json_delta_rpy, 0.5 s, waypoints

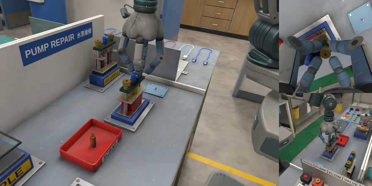R 504 236 141, 0 0 -100, -89 -46 0, 28, tips 0 -23 157, 23 0 158, 0 24 158, -23 0 157. Camera 186 699 408, 47 -70 -54, -80 -60 7

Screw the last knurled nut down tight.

{"arm": {"position": {"x": 0.4, "y": -0.1, "z": -2.0}, "rotation": {"roll": 0.0, "pitch": 0.0, "yaw": 0.4}, "thumb": {"thumb_x": 0.0, "thumb_y": -0.2, "thumb_z": 0.1}, "index": {"index_x": -0.5, "index_y": 0.0, "index_z": -0.5}, "middle": {"middle_x": 0.0, "middle_y": 0.3, "middle_z": 0.1}, "ring": {"ring_x": -0.7, "ring_y": 0.0, "ring_z": -0.1}}}
